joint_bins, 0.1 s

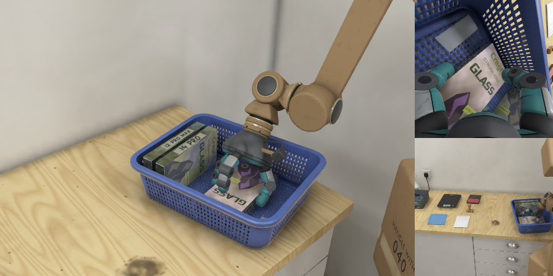R joints 35 50 163 40 91 -32, 495 -158 47, 35 54 -77, 94 -15 32, 94, tips 0 -63 119, 38 22 118, -57 33 119. Torso joints 208. Camera 518 582 625, 4 -85 -53, -100 -5 1

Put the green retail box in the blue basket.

128 128 128 128 128 128 218 128 124 128 133 131 129 125 130 128 128
